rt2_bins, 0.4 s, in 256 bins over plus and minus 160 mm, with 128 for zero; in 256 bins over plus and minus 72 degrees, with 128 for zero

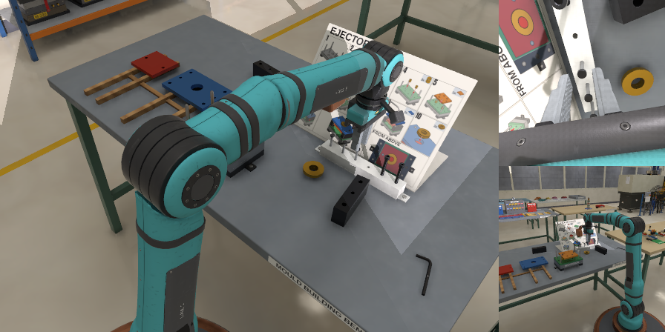R 691 156 94, 0 0 -100, -97 -26 0, 26. Base. Camera 25 -404 793, 38 62 -69, 86 -51 1

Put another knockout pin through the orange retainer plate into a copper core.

0 129 128 116 128 128 128 194 128 128 128
